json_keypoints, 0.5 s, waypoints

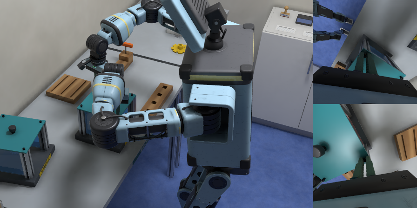R 499 -130 186, 0 0 -100, 89 -45 0, 9. L 375 59 189, 0 0 -100, 99 17 0, 9. Base. Camera -10 1374 1325, 13 -77 -62, -98 -19 3
{"right": {"points": [498.9, -129.8, 306.1, 486.2, -123.6, 186.0, 511.8, -136.4, 186.1]}, "left": {"points": [374.8, 59.4, 309.4, 389.1, 61.4, 189.4, 360.7, 56.5, 189.4]}, "base": [0.0, 0.0, 0.000]}

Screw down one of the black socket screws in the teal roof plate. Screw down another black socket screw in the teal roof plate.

{"right": {"points": [499.9, -131.1, 305.1, 499.8, -121.2, 185.1, 499.6, -141.2, 185.1]}, "left": {"points": [375.0, 59.5, 308.4, 380.7, 50.7, 188.5, 369.0, 66.9, 188.4]}, "base": [0.0, -0.2, 0.000]}
